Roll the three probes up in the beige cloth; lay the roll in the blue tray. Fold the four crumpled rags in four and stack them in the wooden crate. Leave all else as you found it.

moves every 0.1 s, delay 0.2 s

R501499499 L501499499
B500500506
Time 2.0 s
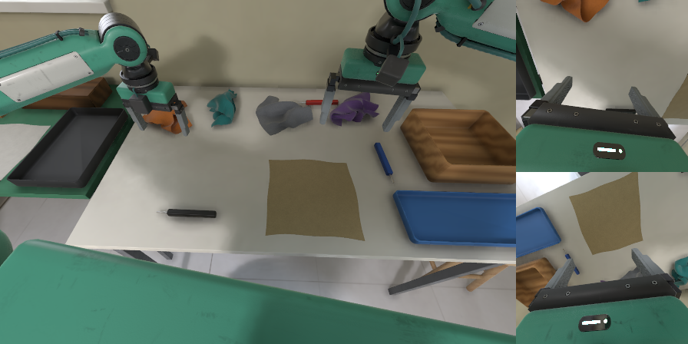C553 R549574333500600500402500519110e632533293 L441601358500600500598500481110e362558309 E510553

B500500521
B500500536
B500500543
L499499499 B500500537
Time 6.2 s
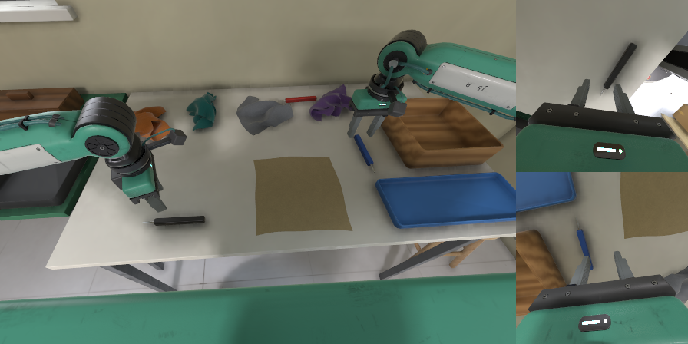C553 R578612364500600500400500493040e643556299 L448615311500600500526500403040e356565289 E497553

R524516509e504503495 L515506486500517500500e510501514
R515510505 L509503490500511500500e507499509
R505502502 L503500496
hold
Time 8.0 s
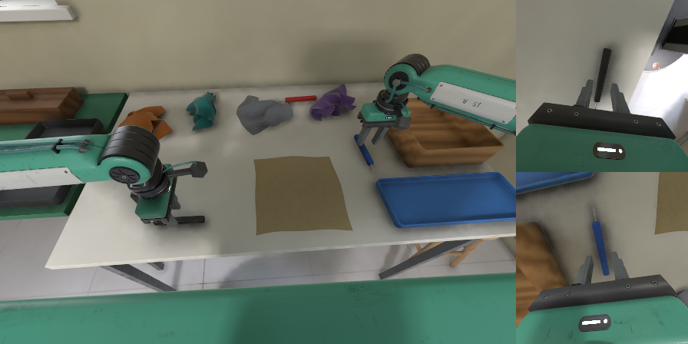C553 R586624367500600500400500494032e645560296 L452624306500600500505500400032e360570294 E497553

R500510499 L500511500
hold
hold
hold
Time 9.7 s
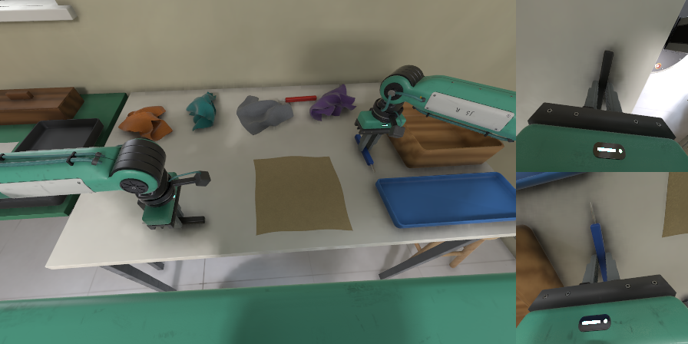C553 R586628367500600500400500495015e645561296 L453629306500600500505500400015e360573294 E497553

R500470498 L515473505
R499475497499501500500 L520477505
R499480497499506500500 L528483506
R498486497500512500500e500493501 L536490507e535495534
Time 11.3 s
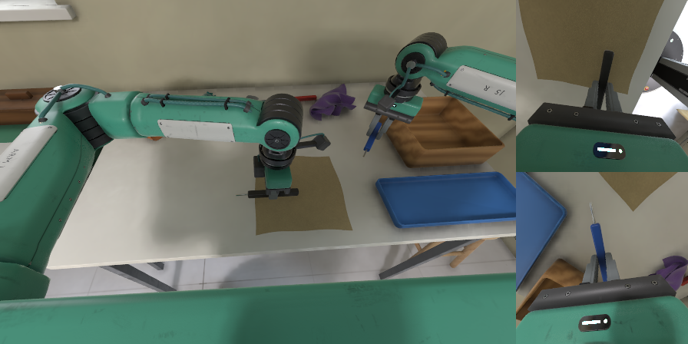C553 R584609362500600500422500562015e646555293 L518617319499600500505500400015e423568331 E497553

R497494496500516500500 L530507505e529503502
R497494496500516500500 L523509504e521504501
R498494495500516500500 L516511502
R498493495500517500500 L511512500
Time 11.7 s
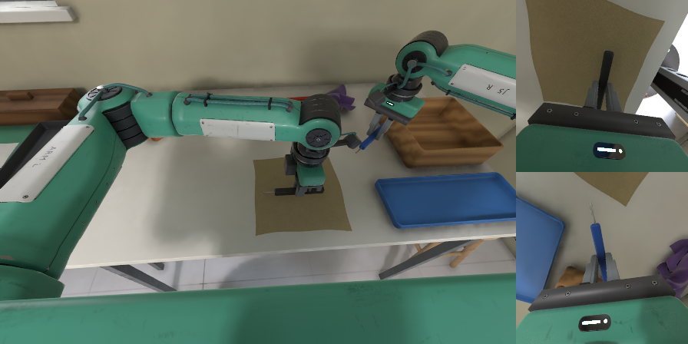C553 R583607361500600500439500579015e646554293 L531619322500600500505500400015e437568332 E497553

R498494495500517500500 L506513499
R497495496500515500500 L502513499
R498496497500509500500 L500512499
L500511499
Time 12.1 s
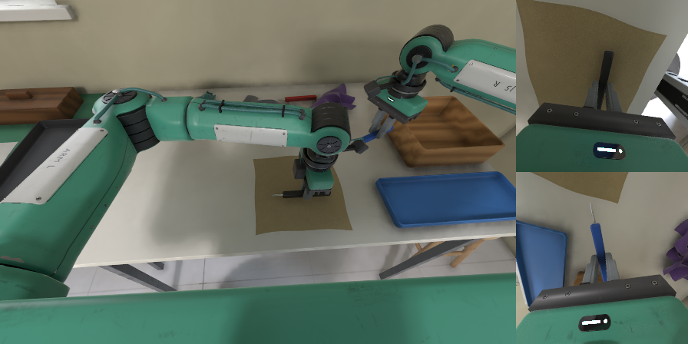C553 R583605359500600500459500591015e647553292 L533625322500600500505500400015e440571332 E497553

L500506500
L499502499
hold
hold
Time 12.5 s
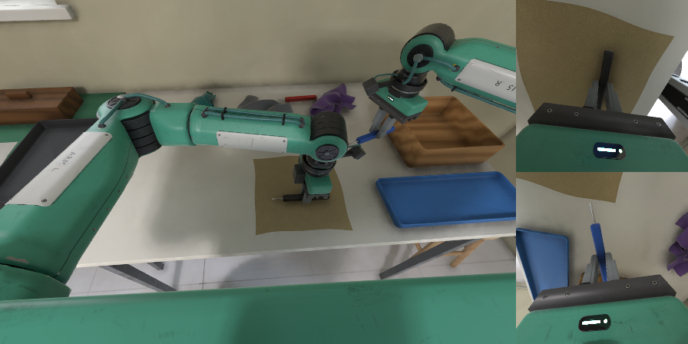C553 R583605359500600500459500591015e647553292 L533628322500600500505500400015e440573332 E497553

hold
hold
L499499499500501500510
L499499499500501500507
hold
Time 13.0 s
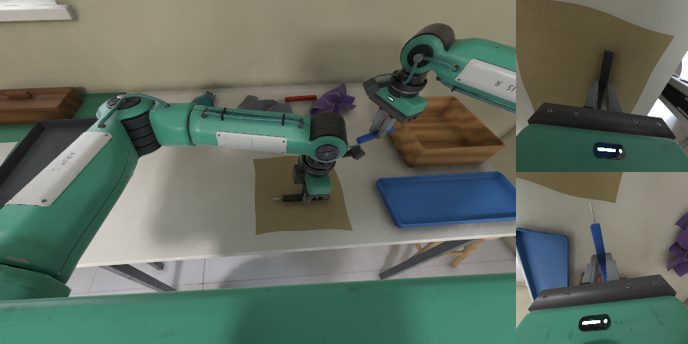C553 R583605359500600500459500591015e647553292 L533628322500600500504500400024e440573332 E497553

hold
L500499499500500500512
hold
L499499499
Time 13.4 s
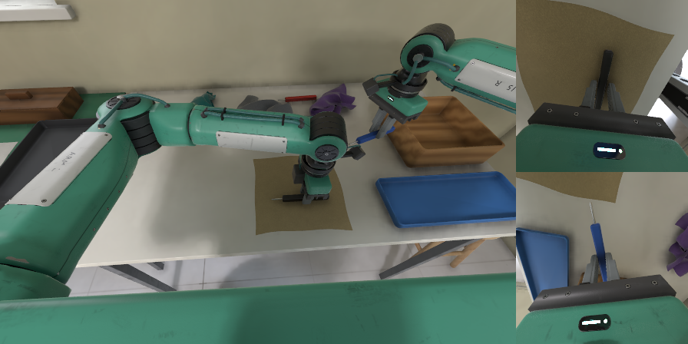C553 R583605359500600500459500591015e647553292 L533628322500600500504500400022e440573332 E497553

hold
L498489499
L496472499
L495469499
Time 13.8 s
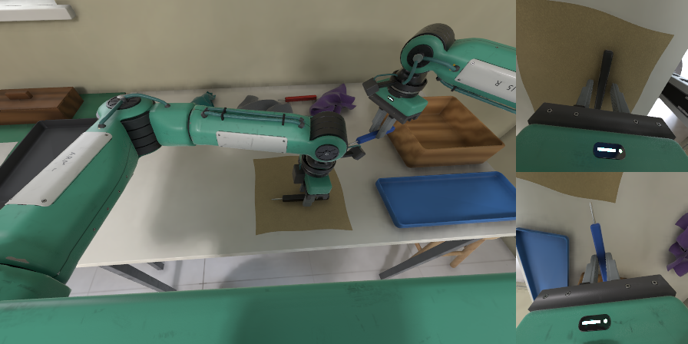C553 R583605359500600500459500591015e647553292 L533626322500600500504500400034e440572332 E497553

L497483499
L499496499
hold
R499499499
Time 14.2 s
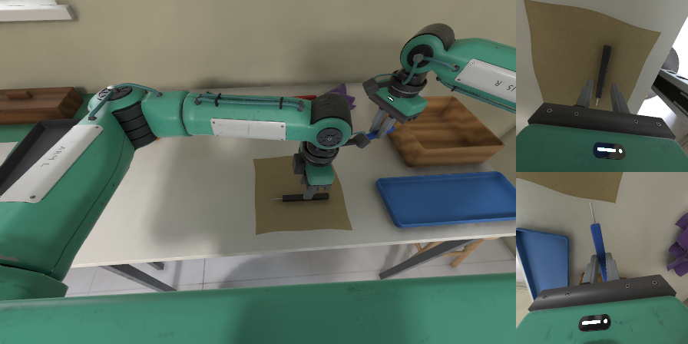C553 R583605359500600500459500591015e647553292 L532619322500600500504500400034e439569332 E497553

R497499497500502499500 L488495497
R494500495500504499500 L469488494
R489501492500506500500e498498503 L455485492
R486503490500507500500e498497503 L451488491
R482504487500507500500 L452492490
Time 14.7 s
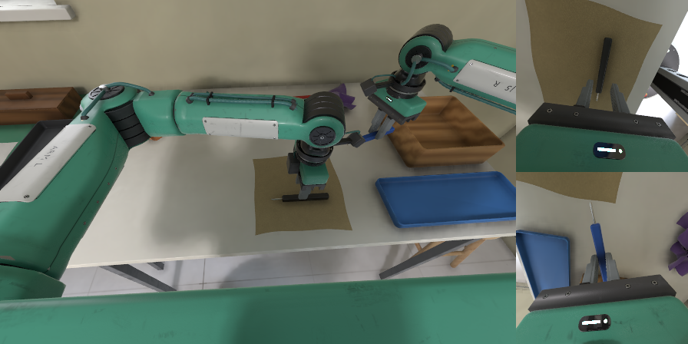C553 R580606358500600500464500593015e647553293 L521615320500600500504500400034e429567332 E497553

R477505483500506500500 L453496490
R472506480500506500500 L453498491
R468507478500506500500 L452499490
R466507477500506500500 L452498490e451498482
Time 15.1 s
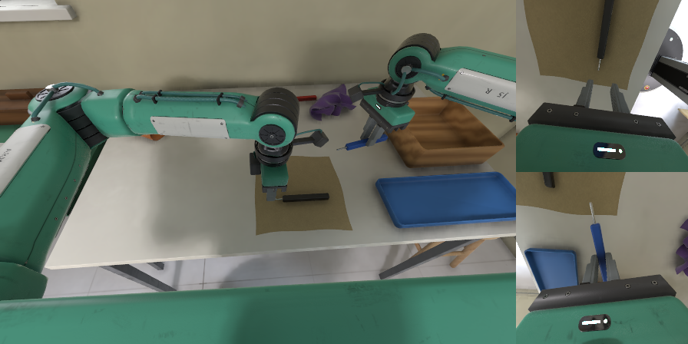C553 R571608351500600500473500596015e645553295 L502613317500600500504500400034e409567328 E497553

R466507476500506500500 L452498491e451497479
R466508475500506501500 L453498491e451498476
R466509476500506501500 L453499490e453499473
R466507476500506500500 L464498492
